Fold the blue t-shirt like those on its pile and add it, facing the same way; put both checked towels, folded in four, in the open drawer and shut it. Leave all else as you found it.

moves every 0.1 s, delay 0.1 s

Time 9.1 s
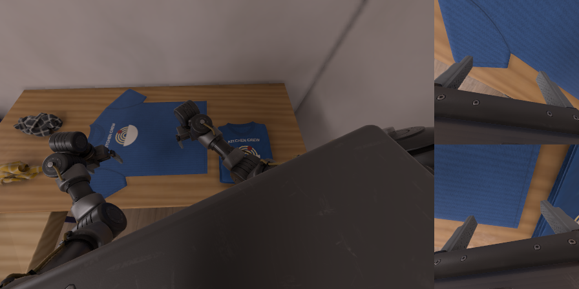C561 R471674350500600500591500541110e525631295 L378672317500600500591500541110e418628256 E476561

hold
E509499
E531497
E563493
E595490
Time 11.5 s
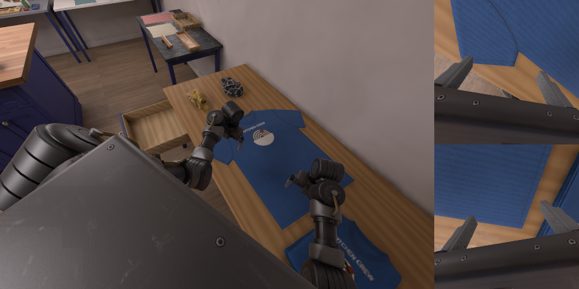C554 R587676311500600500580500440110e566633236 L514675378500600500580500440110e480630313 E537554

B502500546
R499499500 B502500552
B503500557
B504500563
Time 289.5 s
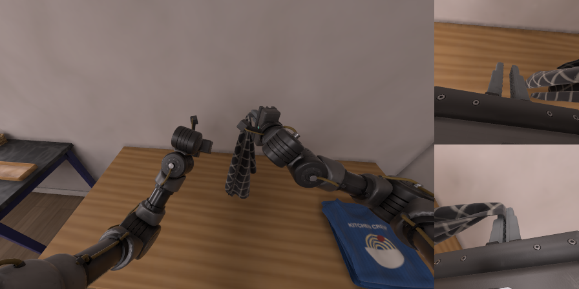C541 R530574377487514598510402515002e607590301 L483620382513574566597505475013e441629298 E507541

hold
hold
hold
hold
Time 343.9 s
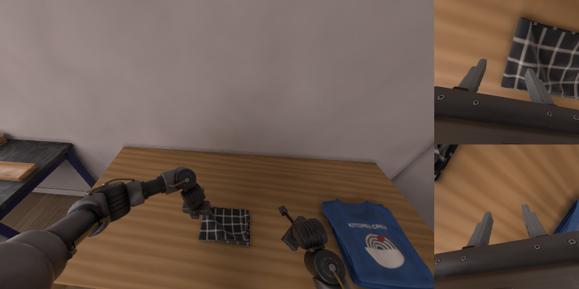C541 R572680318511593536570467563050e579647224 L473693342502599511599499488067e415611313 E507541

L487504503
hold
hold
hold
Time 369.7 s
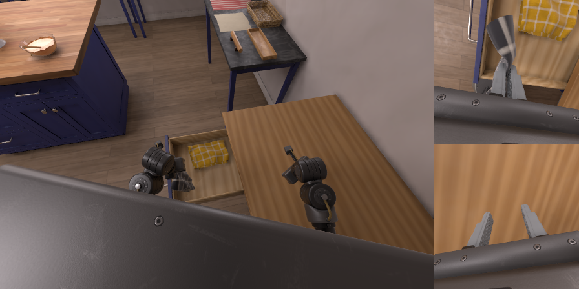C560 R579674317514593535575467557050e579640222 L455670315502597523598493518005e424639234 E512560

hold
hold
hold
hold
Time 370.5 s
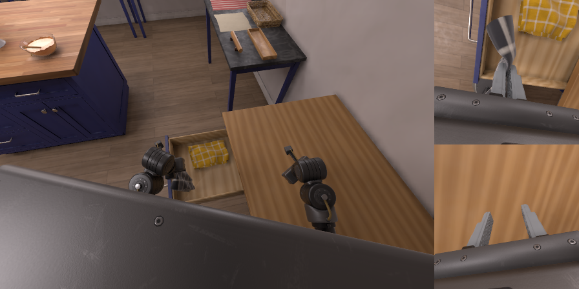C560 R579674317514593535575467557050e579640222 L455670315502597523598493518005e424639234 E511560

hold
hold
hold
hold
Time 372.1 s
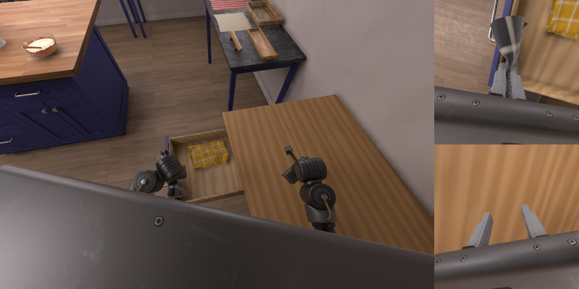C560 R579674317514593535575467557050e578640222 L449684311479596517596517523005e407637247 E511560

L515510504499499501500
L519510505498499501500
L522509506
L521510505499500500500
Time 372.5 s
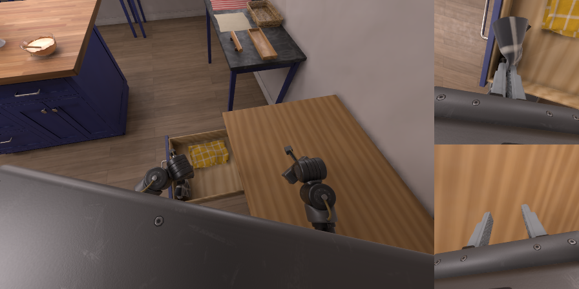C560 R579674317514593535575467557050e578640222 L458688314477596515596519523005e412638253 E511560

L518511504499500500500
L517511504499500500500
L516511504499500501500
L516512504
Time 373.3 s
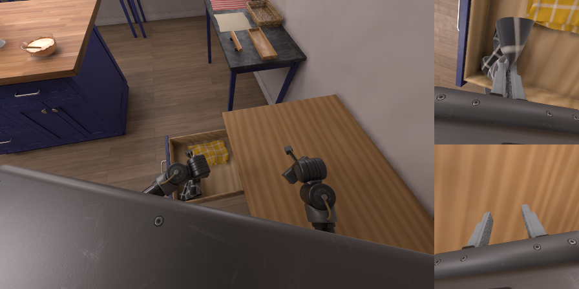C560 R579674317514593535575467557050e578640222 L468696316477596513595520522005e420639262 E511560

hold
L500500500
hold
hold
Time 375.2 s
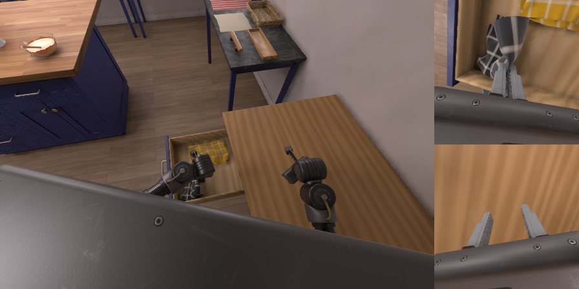C560 R579674317514593535575467557050e578640222 L477702318478597511596520522005e426640267 E512560

L522515505499500497500
L519515503499500497500
L518514503
L517514504499500497500
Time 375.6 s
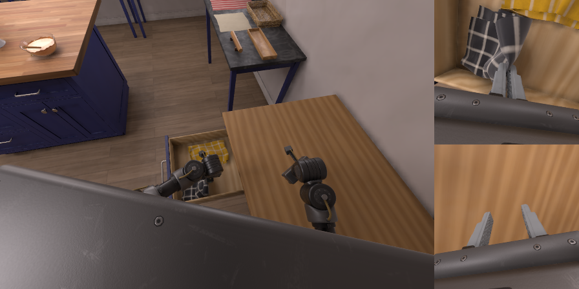C560 R579674317514592535575467557050e579640222 L486708320481598510596517522005e433639272 E512560

L516513504499500496500
L515513503500501497500
L513513503500501497500
L512513503499500497500
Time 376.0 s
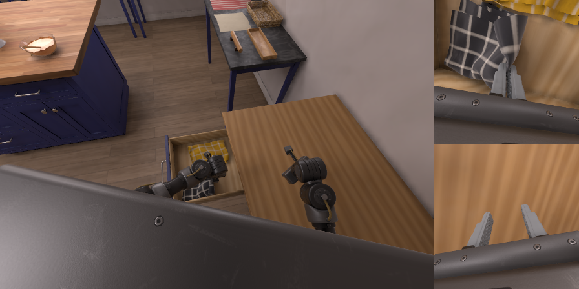C560 R579674317514593535575467557050e579640222 L492714322486599509597512520005e438639274 E511560

L512513503499500497500
L513512503500500497500
L512512503500500497500
L510512503500500496500
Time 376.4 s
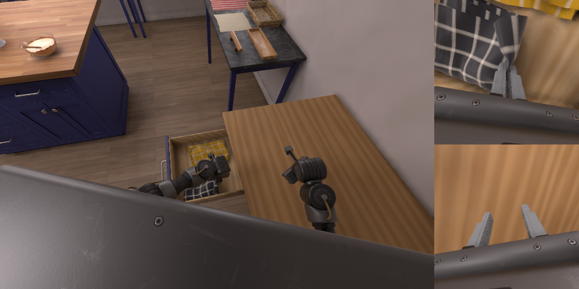C560 R579674317514593535575467557050e578640222 L497720323490599508598508520005e443638276 E511560

L510512502500500496500
L509512502500500497500e507497508
L509512502500501497500
L508511502500501497500
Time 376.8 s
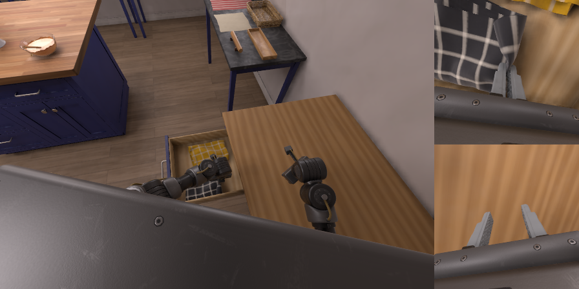C560 R579674317514593535575467557050e579640222 L501725324495600508598504520005e447636279 E512560

L505507500500500498500
hold
hold
hold
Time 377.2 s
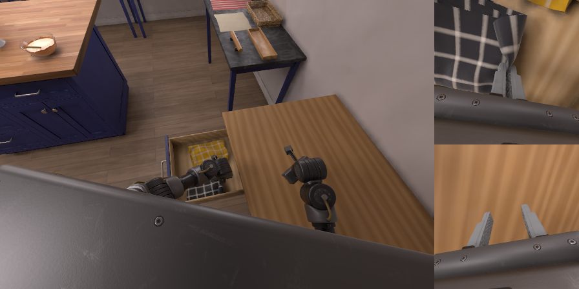C560 R579674317514593535575467557050e579640222 L502727324496600508598502520005e448636280 E511560

L500500501
hold
L502499500501500497525
L504497500502501491500
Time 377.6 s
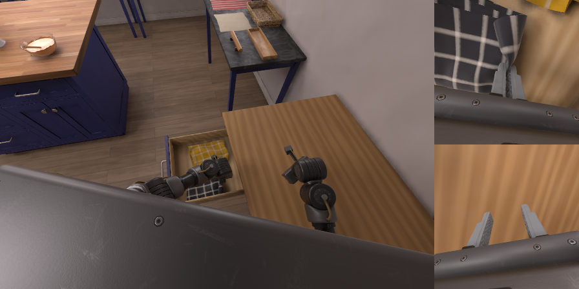C560 R579674317514593535575467557050e578640222 L502726324498600509598500520010e447636279 E512560

L506496501502501487500
L509497502502501486500
L513498503503501486500
L516499503503501486500
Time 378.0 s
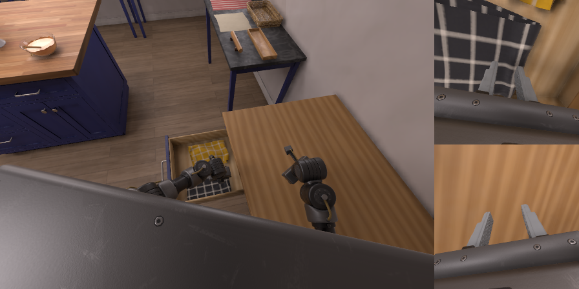C560 R579674317514593535575467557050e579640222 L507725325518598512596480517030e442638275 E512560

L516498503503501486500
L513498502503502486500
L508495501503501488500
L502491501
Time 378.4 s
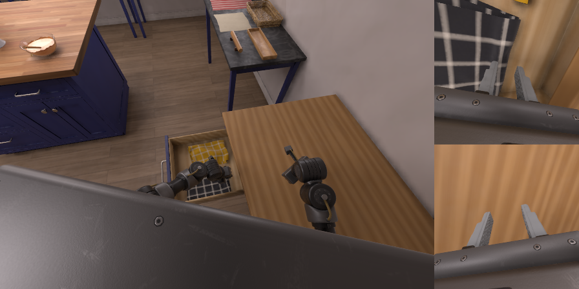C560 R579674317514593535575467557050e578640222 L512724326538591516591460514030e440639273 E511560

L498484501501500498500
L497476500501501498500
L494470499
L491465499501500499500e483501491
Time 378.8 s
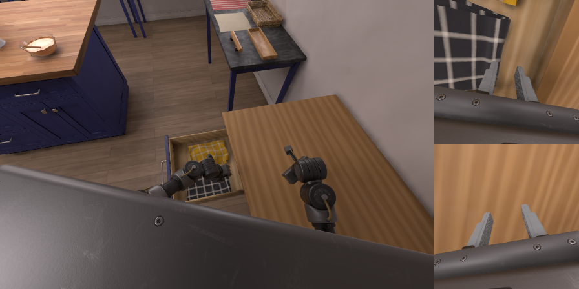C560 R579674317514593535575467557050e578640222 L511714326540590517590457513030e434640269 E511560

L492471499501500499500
L495487500
hold
hold
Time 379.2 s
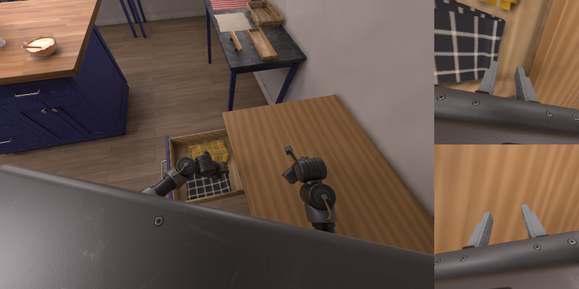C560 R579674317514593535575467557050e579640222 L508707326541589518589457513030e431640267 E512560

hold
hold
L485489497501499499496
L470478495502499498492
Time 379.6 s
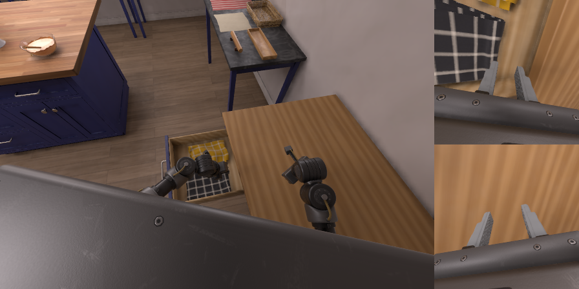C560 R579674317514593535575467557050e578640222 L504703325542589519589456513022e429640265 E511560

L463476494503499498500
L461478495503499498496
L461482495503498498500e466495485
L461485494503498498496
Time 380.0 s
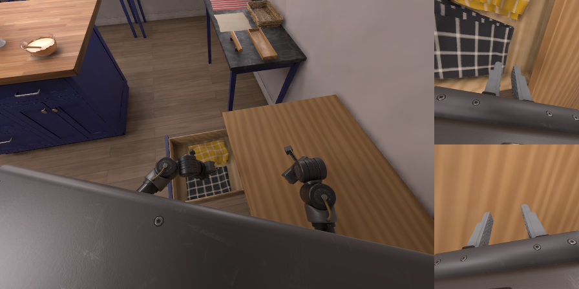C560 R579674317514593535575467557050e579640222 L490695323544587523587453513018e415639258 E512560

L461489493503499498500
L461493493503499498497
L459497493503499498500
L457500492504499497500
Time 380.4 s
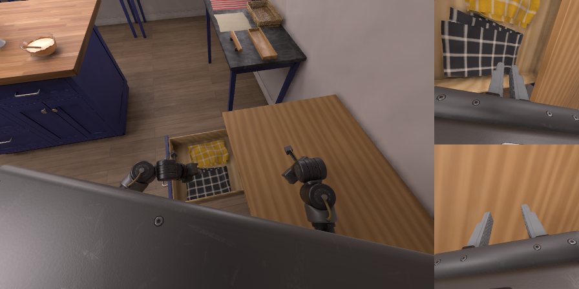C560 R579674317514593535575467557050e578640222 L470691320546584529585449512011e400635250 E512560

L455501492504500497500
L454502491504500497497
L454504491504499497500
L454505491504499497500
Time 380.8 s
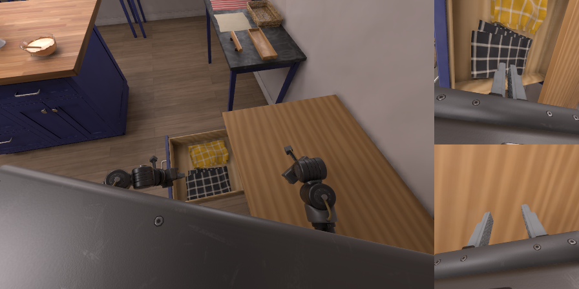C560 R579674317514593535575467557050e579640222 L450693316550580534583444509006e385626239 E512560

L456506491504500497500
L458507491503500497494
L462507492503499497500
L465508494504499497500
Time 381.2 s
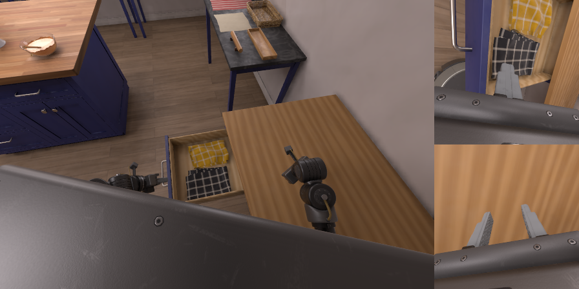C560 R579674317514593535575467557050e579640222 L434695312553576537580440507000e376618233 E511560

L470512494503499497500
L475517495502500498500
L478522496502500498500
L481524497502500498500
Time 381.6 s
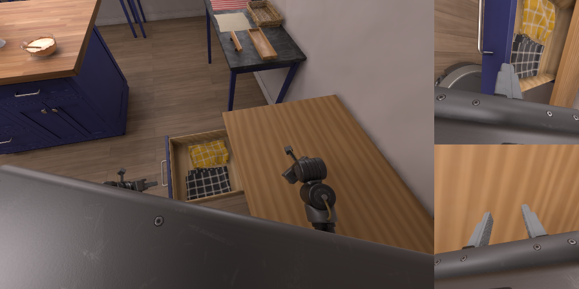C560 R579674317514593535575467557050e579640222 L421704310557572541577437504000e374616232 E511560

L489516497
hold
L500500499500500500500
hold
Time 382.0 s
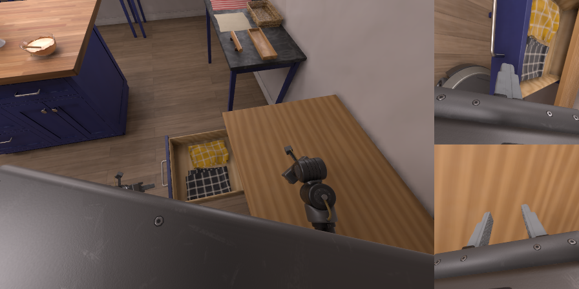C560 R579674317514593535575467557050e579640222 L419706309557571542577436504000e375617233 E512560

hold
L517493506498499504500
L533486511496499508500
L540486512495499509500
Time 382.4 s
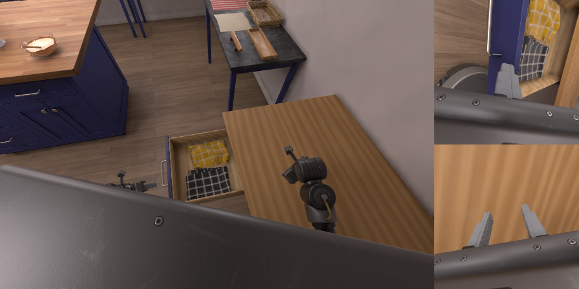C560 R580674317514592535575467557050e579640222 L426704312553575540580441506000e377619233 E512560

L539491512496499510500
L541496514496499510500
L541501515496499510500
L543504515496499511500
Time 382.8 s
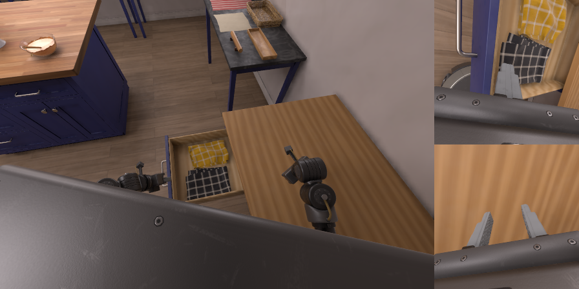C560 R579674317514593535575467557050e579640222 L446702318538586535589456511000e386627238 E511560

L544505515495499511500
L543506515495499511500
L540507514496499511500
L533507511496499511500
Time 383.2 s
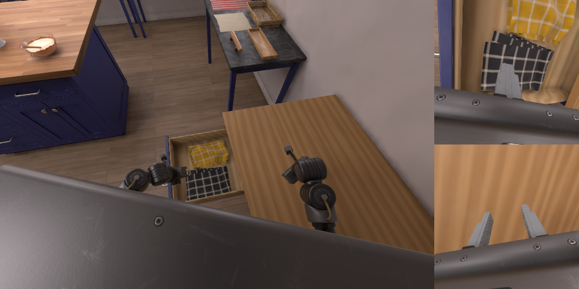C560 R579674317514593535575467557050e578640222 L464705325523593530595472515000e404636249 E511560

L526509509496499511500
L520512508497499508500
L517516507497499506500
L514522506497500505500
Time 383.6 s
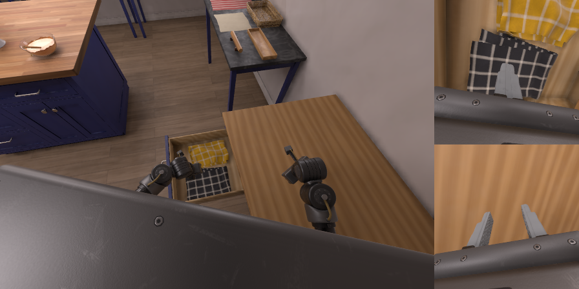C560 R579674317514593535575467557050e579640222 L472710328512596525597483517000e415639259 E511560

L513526505497500504500
L511528504497499504500
L509528503498499504500
L506525502498500504500
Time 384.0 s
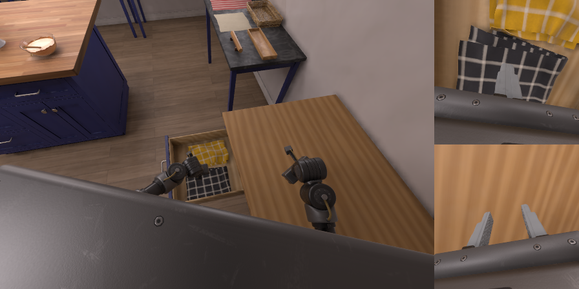C560 R579674317514593535575467557050e579640222 L477724330504598521598492519000e423639268 E511560

L504521501498500504500
L502517501498500503500
L502513500
L501510500499500501500
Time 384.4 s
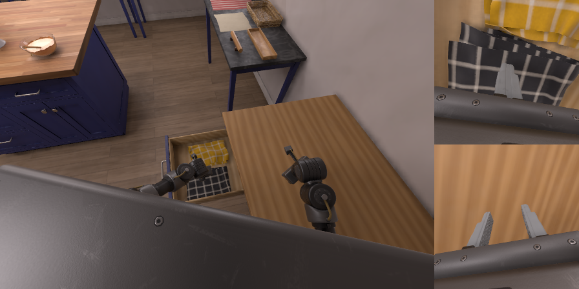C560 R579674317514593535575467557050e578640222 L478730330501598519598495519000e429639272 E512560

L501509500
L501507500
L500505500499500501500
L500503500
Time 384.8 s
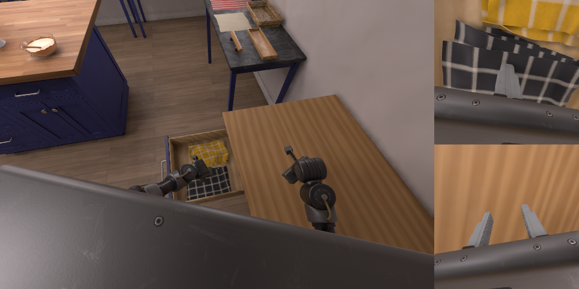C560 R579674317514593535575467557050e579640222 L479733330500598518598497519000e432639274 E511560

hold
hold
hold
L500502500
L501503501
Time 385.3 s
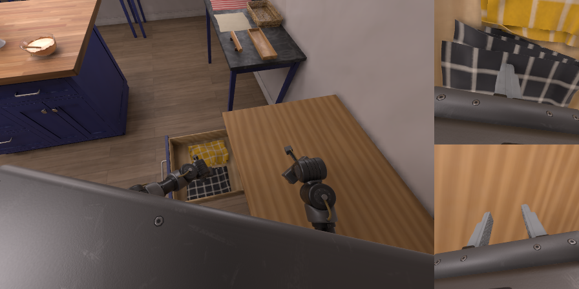C560 R579674317514593535575467557050e579640222 L479734330499598517598497519000e433638275 E512560

L503502502
L503502502
L504502502
L504502503
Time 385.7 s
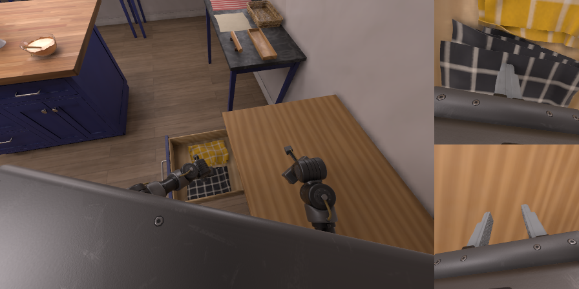C560 R579674317514592535575467557050e579640222 L480734331499599517598497519000e434638276 E511560

L504502503
L504502502
L505502502
L505502503
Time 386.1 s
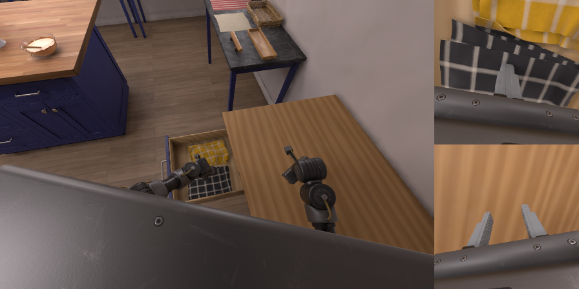C560 R579674317514592535575467557050e579640223 L481734332499599517598497519000e436638277 E511560

L505502503
L505502503
L506502503
L506502503
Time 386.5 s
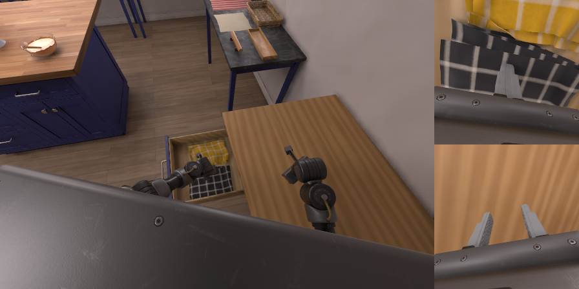C560 R579674317514592535575467557050e579640223 L484734334499599517598498519000e438638278 E512560

L504502502
L502502501
hold
hold
L500494500501500499500e492500499
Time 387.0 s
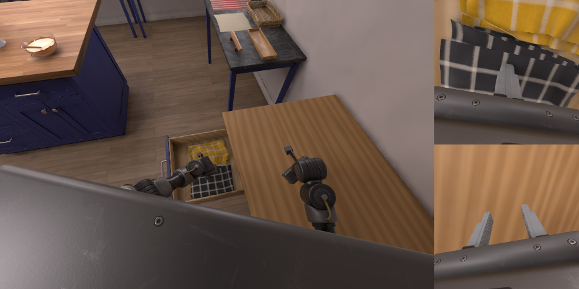C560 R579674317514592535575467557050e579640223 L484734334499599517598498519000e439637279 E511560

L500487500501500498500
L499483500501500498500
L500480500502500498500
L499479500502500498500
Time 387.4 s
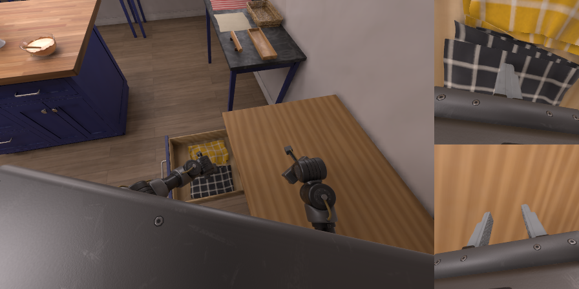C560 R579674317514593535575467557050e579640222 L484727334502598519598494519000e433638276 E512560

L498478498501500498500
L493475496503500495500
L486471493505501492500
L474468489505501490500
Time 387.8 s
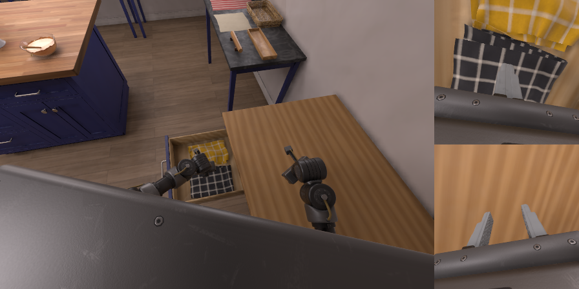C560 R579674317514593535575467557050e578640222 L481716332509597524597486518000e423639267 E511560

L466467485505501490500e460498460
L463472484506501490500
L463480484505501490500
L464489485504501490500
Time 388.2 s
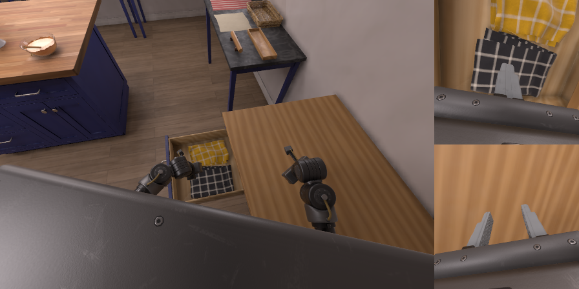C560 R579674317514593535575467557050e579640222 L468704327522593530595472515000e407637251 E512560

L466495486503501491500
L466497486503501491500
L465498485503501491500
L465498485503501491500
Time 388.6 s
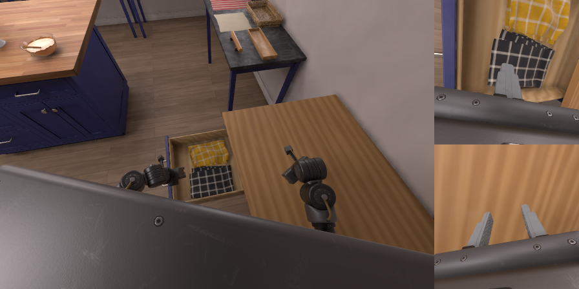C560 R579674317514593535575467557050e578640222 L453702320535587534590459512000e392630240 E511560

L465498486503501492500
L466498488503501492500
L468498489503501491500
L471499490503501491500
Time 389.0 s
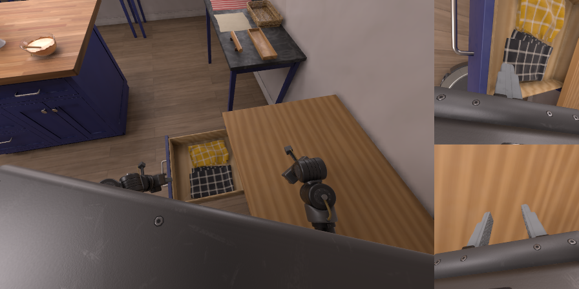C560 R579674317514593535575467557050e578640222 L436700314548579538584446508000e381622233 E511560

L473500492503501492500
L476506494503500494500
L478515495502500496500
L481524496502500497500
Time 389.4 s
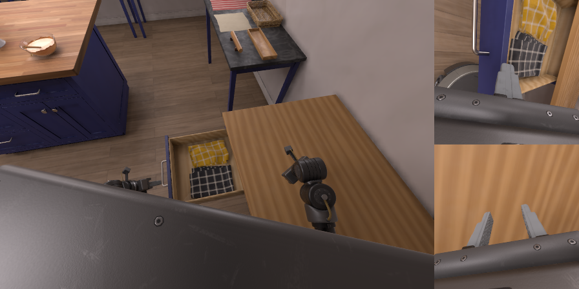C560 R579674317514593535575467557050e579640222 L426702311555573540578438505000e377618232 E512560

L484528497502500498500
L490519498
L497506500
hold
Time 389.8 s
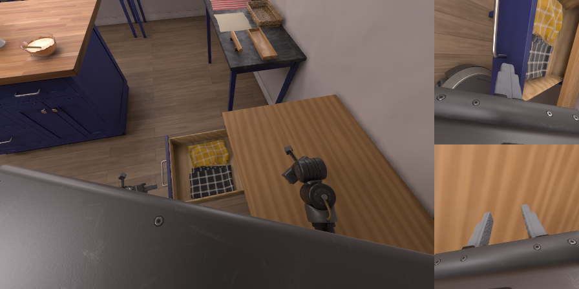C560 R579674317514593535575467557050e579640222 L420711310557571542577436504000e378620234 E512560

hold
hold
R500499500
Re498506501 Le495501499
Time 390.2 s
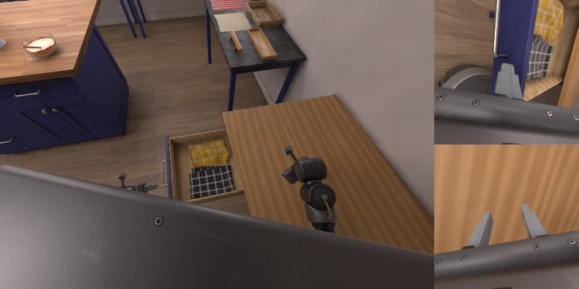C560 R579674317514593535575467557050e579640222 L420711310557571542577436504000e378620234 E512560

Re497511503 L500499500e493504497
Re496514504 Le493507494
Re496516505 Le493508494
Re496519506 Le493510493
